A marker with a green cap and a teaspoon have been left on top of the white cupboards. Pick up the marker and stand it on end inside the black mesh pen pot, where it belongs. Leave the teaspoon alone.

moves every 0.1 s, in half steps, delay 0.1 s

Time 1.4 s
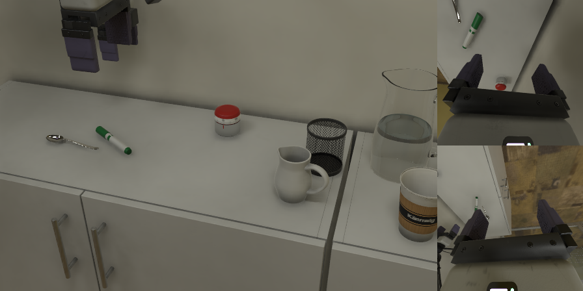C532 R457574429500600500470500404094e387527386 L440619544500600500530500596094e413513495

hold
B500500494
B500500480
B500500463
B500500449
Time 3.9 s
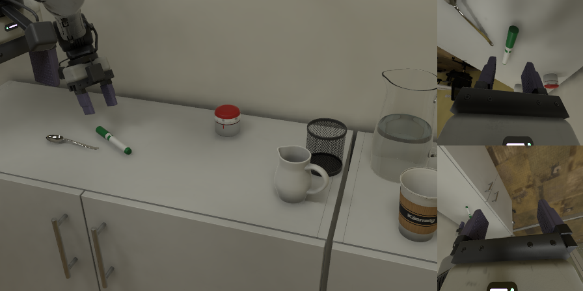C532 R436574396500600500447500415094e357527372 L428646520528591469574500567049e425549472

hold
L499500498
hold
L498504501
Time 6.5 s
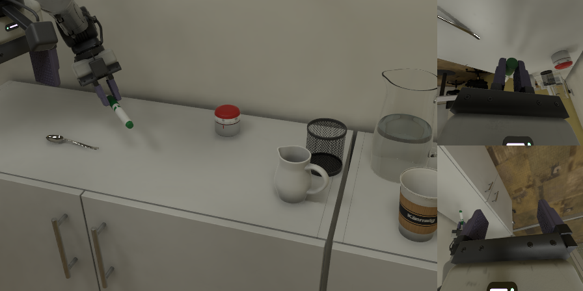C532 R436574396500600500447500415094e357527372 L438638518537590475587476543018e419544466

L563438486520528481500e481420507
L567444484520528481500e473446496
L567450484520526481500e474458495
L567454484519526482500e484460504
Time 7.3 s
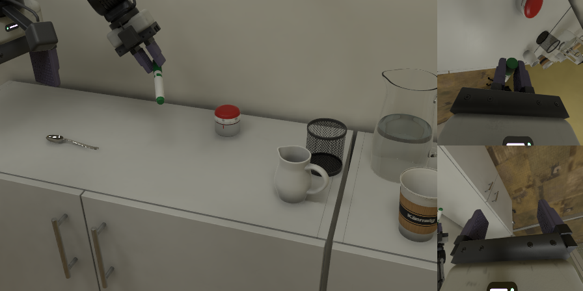C532 R436574396500600500447500415094e357527372 L467614511553583483584446495018e411520468

L569472483518526480500e503502501
L568474482518526480500e504510499
L566478482520526481500e508518499
L564480483520526481500e507520495
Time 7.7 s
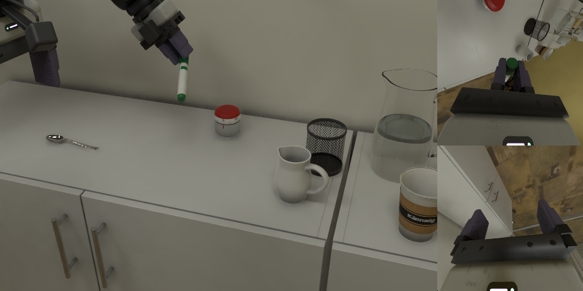C532 R436574396500600500447500415094e357527372 L482608507561578483572437469018e412520468

L562484484519526482500
L562486484519528482500
L561488485520528481500
L559488485520526479500e515532500
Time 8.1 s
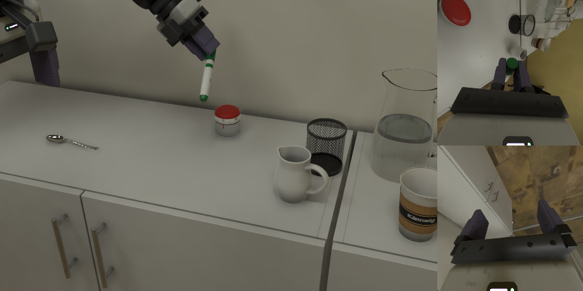C532 R436574396500600500447500415094e357527372 L498604503568571481551435443018e415528467

L558490483518526480500
L556492484519526482500
L554496485520526481500
L552498486520528479500
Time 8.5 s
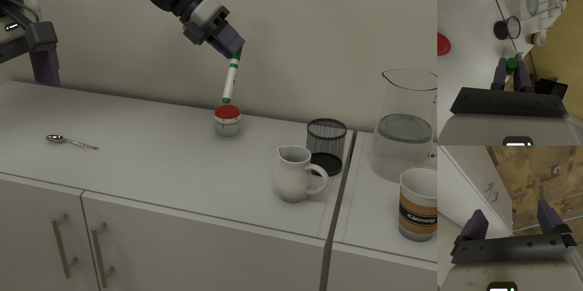C532 R436574396500600500447500415094e357527372 L509602500573565477532439428018e418534468

L551498486519528482500
L549498487519526482500e522536513
L549500487520526479500e524534516
L547502488520528479500
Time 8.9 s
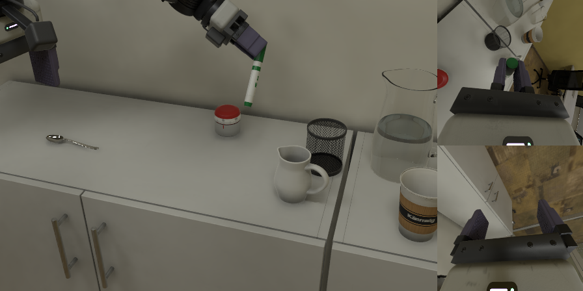C532 R436574396500600500447500415094e357527372 L521602497576558471507448415018e422543470

L542502487519526482500
L541502488519526482500
L541504488519528482500
L539504489520528481500
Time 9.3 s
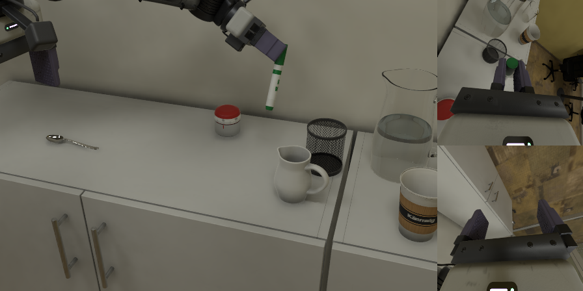C532 R436574396500600500447500415094e357527372 L531602494577552463482462409018e427551474

L535504490520526481500
L532504489519526482500
L525504492515522483500
L517502495511516489500
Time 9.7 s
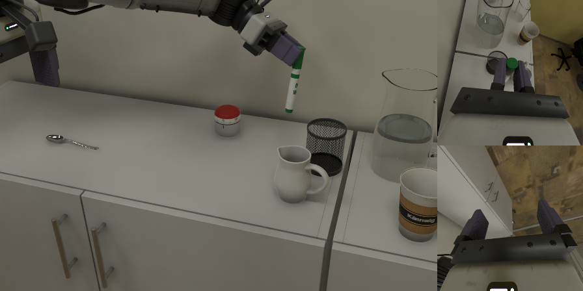C532 R436574396500600500447500415094e357527372 L539603491575548455459481411018e432559480

L507502497504508494500
L502500499501502497500
hold
hold
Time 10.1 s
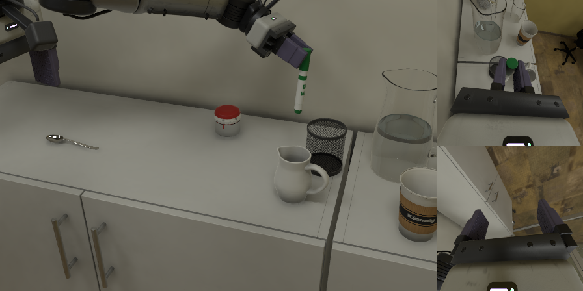C532 R436574396500600500447500415094e357527372 L541604490574546451451487414018e434561482

hold
L523502489505506496500e514502520
L546508475510512492500
L551524471511516489500
L543546472513518489500e533538560
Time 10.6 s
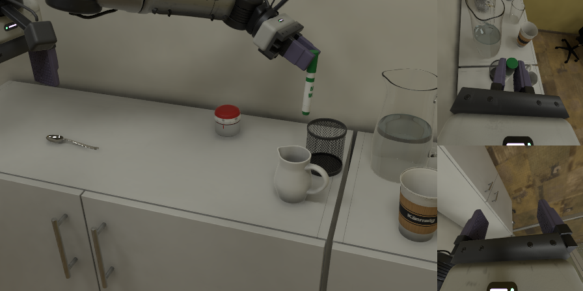C532 R436574396500600500447500415094e357527372 L546604488573546450447492415018e437563486

L528566483508512493500e528530560
L514574492e521528552
L506576498e513540544
L502576499e509546544
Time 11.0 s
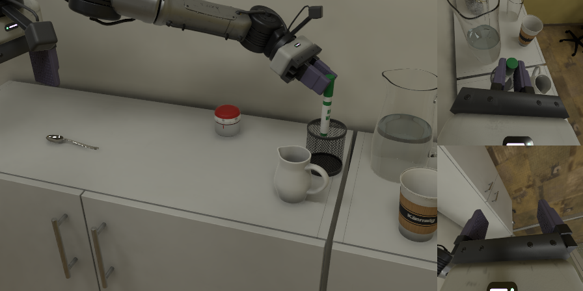C532 R436574396500600500447500415094e357527372 L553617484571545446440500420018e443570499

L498564501e507536538
L499548503e505530535
L500530500
L500518500500500500522
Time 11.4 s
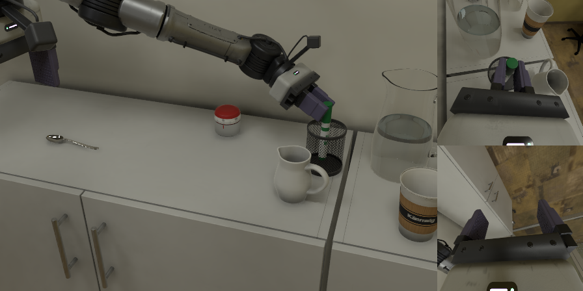C532 R436574396500600500447500415094e357527372 L553631484572545446440500420018e445578507

L499510498
L500506500
hold
hold
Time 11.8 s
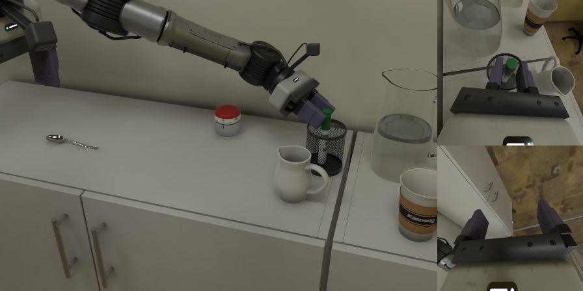C532 R436574396500600500447500415094e357527372 L553634483572545446440500420032e445581510

hold
hold
hold
L487488511500500500504
L469474525500500500530
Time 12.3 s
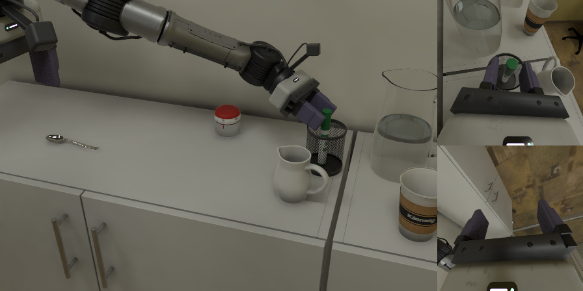C532 R436574396500600500447500415094e357527372 L553634484571545446440500420040e445581510

L456454530
L449436535500500500540
L455426533500500500540e482428443
L467428526500500500540e488432464
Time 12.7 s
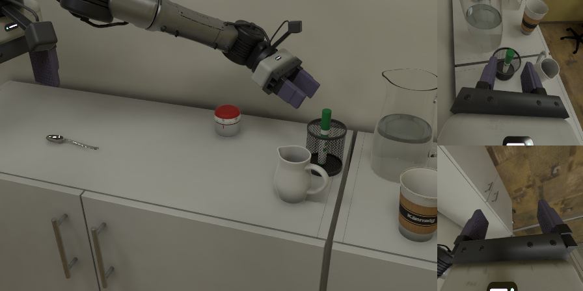C532 R436574396500600500447500415094e357527372 L543622491572544446440500420051e441568493

L482454514501500502538e489460478
L494484502
hold
hold
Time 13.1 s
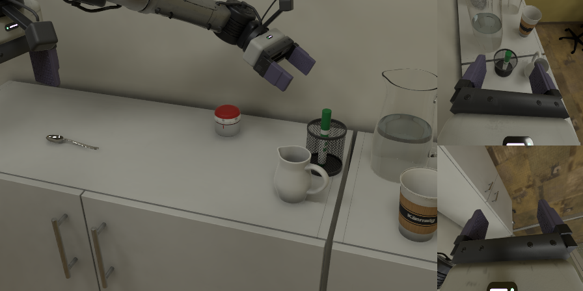C532 R436574396500600500447500415094e357527372 L539614493572545446440500420087e438559488

L501498502
hold
hold
hold
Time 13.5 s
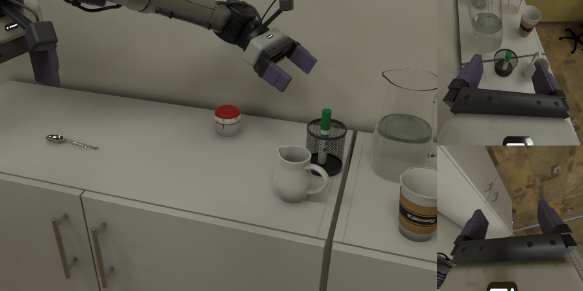C532 R436574396500600500447500415094e357527372 L540614494571545446440500420094e439559488

hold
hold
hold
hold
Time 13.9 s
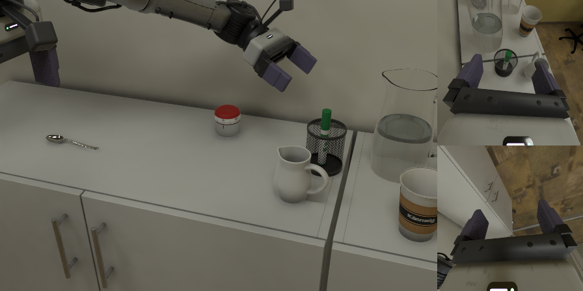C532 R436574396500600500447500415094e357527372 L540614494572545446440500420094e439559488

hold
hold
hold
hold
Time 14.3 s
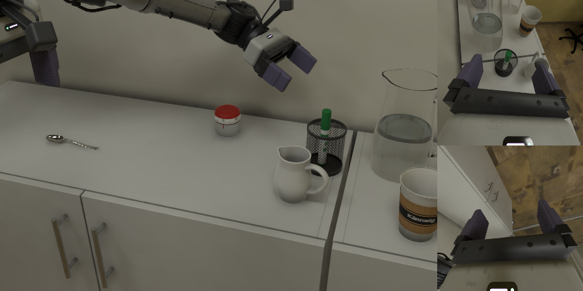C532 R436574396500600500447500415094e357527372 L540614494572545446440500420094e439559488

done
